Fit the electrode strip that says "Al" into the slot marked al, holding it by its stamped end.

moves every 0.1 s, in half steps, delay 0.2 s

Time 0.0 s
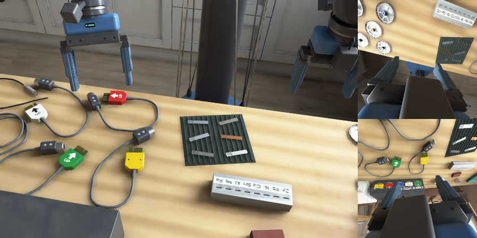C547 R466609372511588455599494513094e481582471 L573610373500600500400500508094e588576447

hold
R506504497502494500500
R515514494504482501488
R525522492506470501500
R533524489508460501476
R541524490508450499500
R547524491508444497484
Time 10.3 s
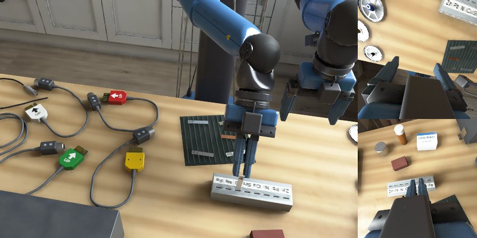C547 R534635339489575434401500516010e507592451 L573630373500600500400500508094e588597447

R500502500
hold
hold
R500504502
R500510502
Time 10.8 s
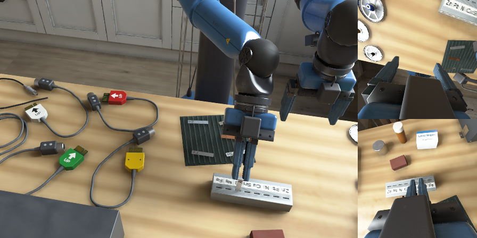C547 R534638339489575434401500516010e508592450 L573630373500600500400500508094e588597447

R500514502
R500514500
R502512500
R500508500
hold
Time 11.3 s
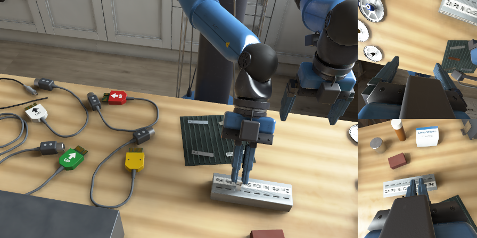C547 R534641339489575434401500516010e508592450 L573630373500600500400500508094e588597447

hold
hold
R500500500500500500518
hold
hold
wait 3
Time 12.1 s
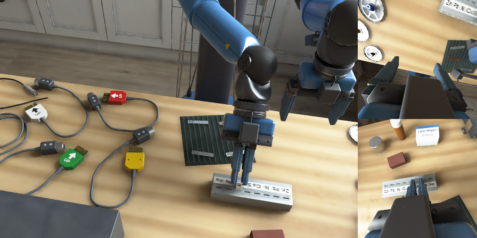C547 R534642339489575434401500516012e508592450 L573630373500600500400500508094e588597447

hold
hold
R501494504
R501488506
R502478514
R503462522
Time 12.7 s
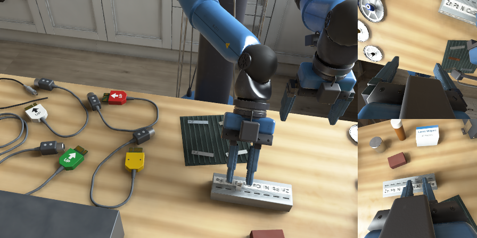C547 R534641339489575434401500516028e508592450 L573630373500600500400500508094e588597447

R504448528
R505438532
R505440532
R506448527
R503466518
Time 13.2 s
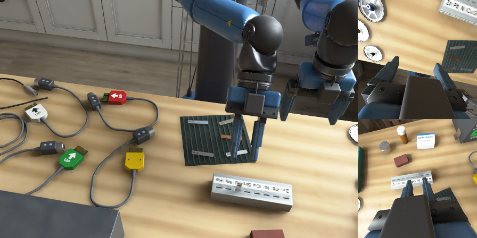C547 R536628346490575434401500516028e507595455 L573630373500600500400500508094e588597447

R501486506
hold
hold
hold
hold
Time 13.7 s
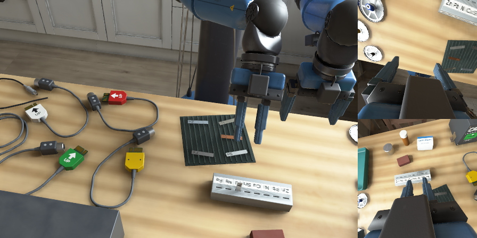C547 R536622349489575434401500516028e507596457 L573630373500600500400500508094e588597447

hold
hold
hold
hold
hold
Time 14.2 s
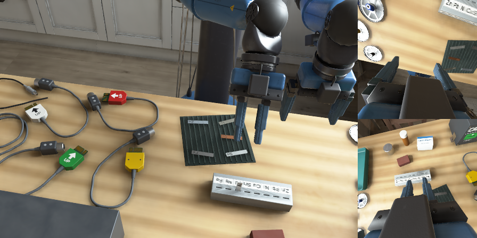C547 R536622349489575434401500516028e507596457 L573630373500600500400500508094e588597447

hold
hold
hold
hold
hold
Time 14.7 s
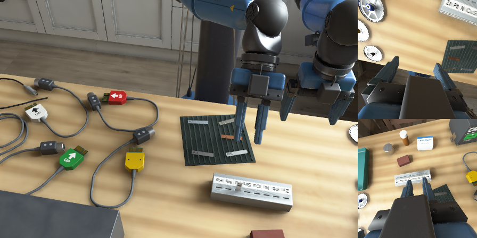C547 R536622349489575434401500516028e507596457 L573630373500600500400500508094e588597447

done
